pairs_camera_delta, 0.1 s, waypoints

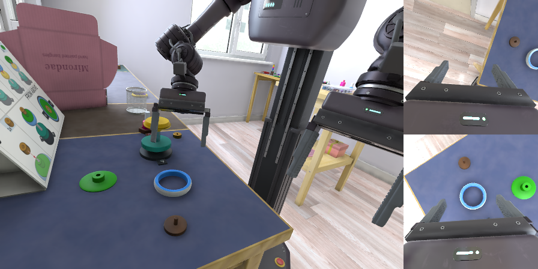R -56 13 497, -9 98 -15, -99 -10 -4, 110. L 175 73 272, -40 90 13, -64 -38 67, 96. Base. Camera 1173, 12 -91 -40

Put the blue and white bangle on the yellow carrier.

R: position x=-7 y=+42 z=+0 rotation rx=+8.7 ry=+5.9 rz=+3.3 | L: position x=+0 y=+0 z=+0 rotation rx=+0.1 ry=-0.1 rz=-0.5 | base forward=+0 left=+0 turn_left=+0.0
